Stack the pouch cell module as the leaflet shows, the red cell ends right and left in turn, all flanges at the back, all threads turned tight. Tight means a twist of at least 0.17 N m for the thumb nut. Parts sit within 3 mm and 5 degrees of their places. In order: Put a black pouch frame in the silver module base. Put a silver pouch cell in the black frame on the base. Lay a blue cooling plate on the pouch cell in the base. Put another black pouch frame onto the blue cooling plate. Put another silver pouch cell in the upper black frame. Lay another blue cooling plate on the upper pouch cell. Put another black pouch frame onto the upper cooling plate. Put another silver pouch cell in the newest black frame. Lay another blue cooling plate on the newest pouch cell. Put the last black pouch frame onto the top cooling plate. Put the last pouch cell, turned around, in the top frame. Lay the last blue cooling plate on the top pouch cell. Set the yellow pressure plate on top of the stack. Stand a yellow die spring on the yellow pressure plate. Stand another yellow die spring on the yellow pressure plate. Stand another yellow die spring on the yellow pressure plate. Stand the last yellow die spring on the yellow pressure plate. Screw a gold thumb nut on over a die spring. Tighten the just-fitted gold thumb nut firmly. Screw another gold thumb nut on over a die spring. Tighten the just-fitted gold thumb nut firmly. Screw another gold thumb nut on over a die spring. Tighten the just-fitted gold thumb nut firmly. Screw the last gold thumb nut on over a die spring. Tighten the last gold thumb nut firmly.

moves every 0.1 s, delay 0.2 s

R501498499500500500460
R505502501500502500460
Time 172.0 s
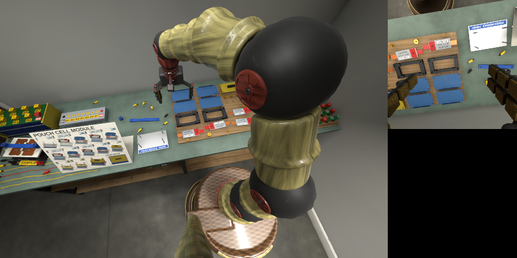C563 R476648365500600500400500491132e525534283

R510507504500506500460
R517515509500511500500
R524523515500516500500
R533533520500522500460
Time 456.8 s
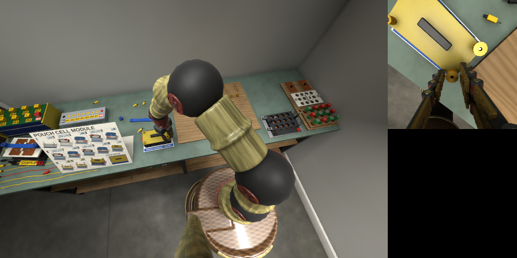C563 R458713343500600500553500585031e500558299

R501499499501440500500
R501499499501438500500
R501498499500438500500
R501498499500438500500
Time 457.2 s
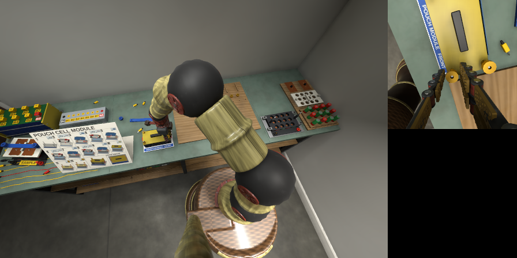C563 R458713343500600500479500598031e500558299

R501498499500439500500
R502499499500439500500
R501498499500438500500
R501498499500438500500
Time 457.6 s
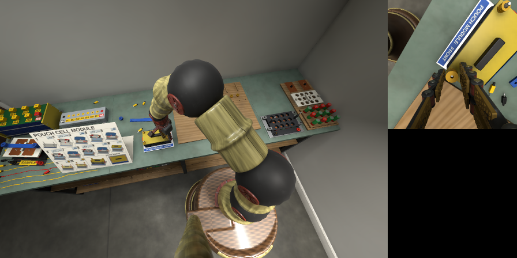C563 R458713343500600500411500546031e499558299

R501498499500438500500
R501498499500442500500
R501499499500463500500
R501498500500486500500
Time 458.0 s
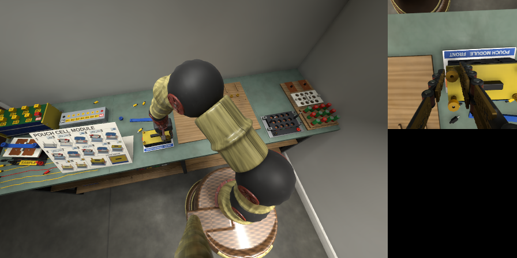C563 R458713343500600500408500461031e499558299

hold
hold
R502499499
R502499499500500500469
R502498499
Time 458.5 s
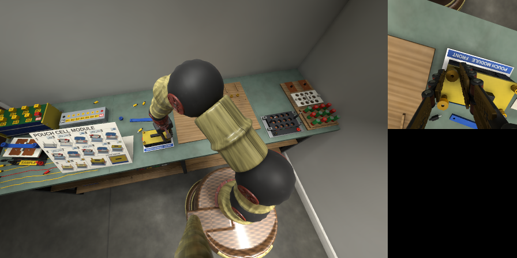C563 R458713343500600500414500450031e499558299

hold
hold
hold
hold
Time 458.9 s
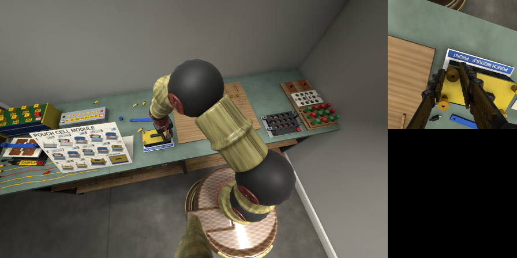C563 R458713343500600500414500449028e500558299

hold
hold
hold
hold
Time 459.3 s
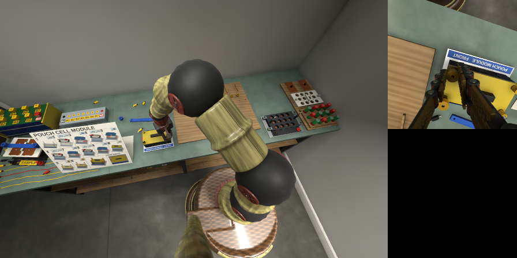C563 R458713343500600500414500449022e500558299

R501498499500504500500
R501498499500521500500
R501498499500540500500
R501498499500551500500
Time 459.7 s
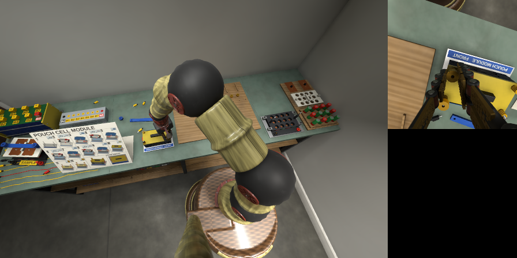C563 R458713343500600500411500454021e500558299

R501498500500552500500
R501498500500547500500
R501498500501541500500
R501498500501539500500
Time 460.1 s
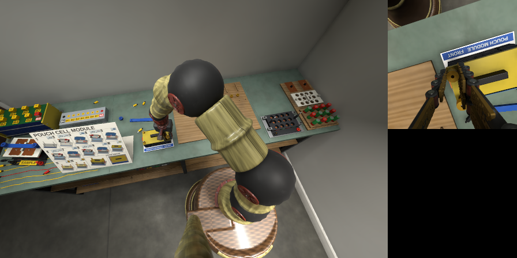C563 R458713343500600500402500522021e500558299

R501498500500538500500
R501498500500538500500
R501498500500538500500
R501499500500538500500
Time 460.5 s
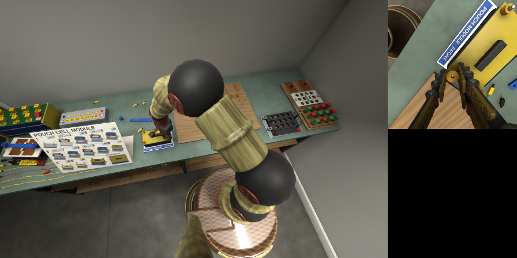C563 R458713343500600500429500570021e500558299

R501499500500537500500
R501499500500528500500
R501499500500519500500
R502499500500514500500
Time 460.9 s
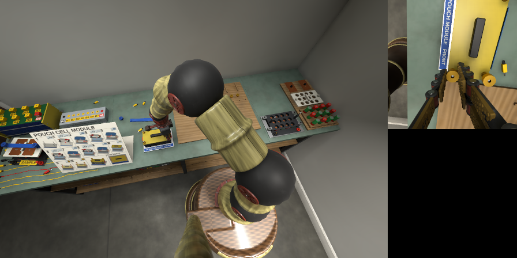C563 R458713343500600500474500597021e500558299

R502499500500513500500
R502498500500513500500
R502498500500513500500
R502498500500513500500
